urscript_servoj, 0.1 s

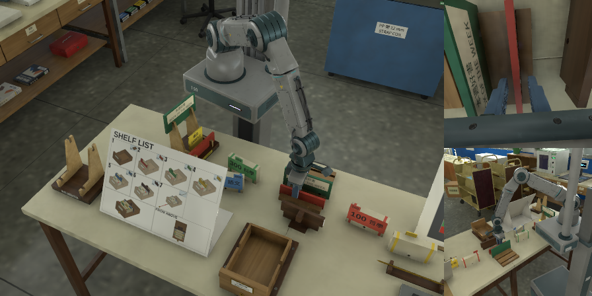R joints -58 56 10 98 -18 28 -22, 280 476 811, 0 0 -100, 98 20 0, 28. Torso joints 597. Base. Camera 1182 871 1930, -57 -45 -69, -61 79 -2
servoj([-1.0103, 0.9793, 0.1728, 1.7078, -0.3145, 0.4857, -0.3821])
rq_move(191)
set_torso([0.597])
set_base([0.000, 0.000, 0.0000])

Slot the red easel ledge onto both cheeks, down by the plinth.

servoj([-1.0174, 1.0108, 0.1642, 1.6960, -0.3198, 0.4614, -0.3761])
set_base([0.000, 0.000, 0.0001])
